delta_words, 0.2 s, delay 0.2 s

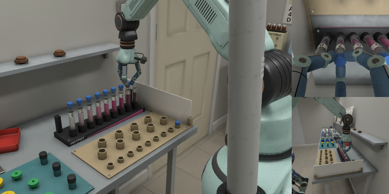R -71 397 1064, 0 100 0, -95 0 -30, 14, tips 0 -15 145, 13 7 145, -13 8 145. Base. Camera 546, 0 40 92, 100 -1 0

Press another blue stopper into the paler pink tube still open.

R up 6 open 1t500523486i472483478m528483478 B500500500
